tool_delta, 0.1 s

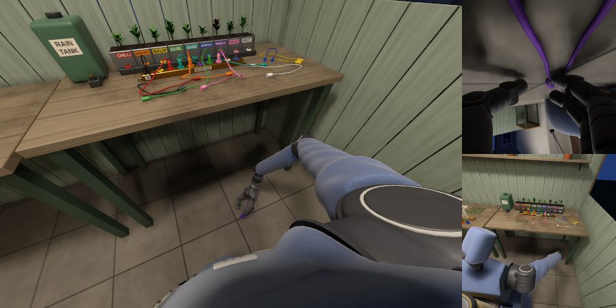R 79 1133 448, -46 58 -68, 75 -16 -64, 35, tips 0 -29 177, 15 28 178, -15 28 178. Base. Camera 1159, 0 75 66, 100 0 0

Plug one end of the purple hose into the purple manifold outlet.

R503507500500500500501t500500500i500500500m500501500 B500500500
